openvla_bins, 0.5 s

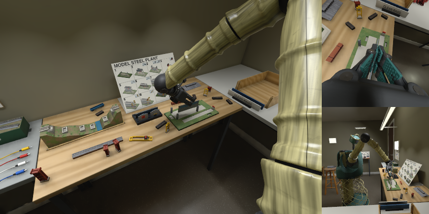R 163 -33 803, 66 31 69, 48 53 -70, 2. Base. Head -22 38. Camera 574, 0 -79 -61

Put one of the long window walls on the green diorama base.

129 130 131 128 127 129 0 128 128 128 128 128
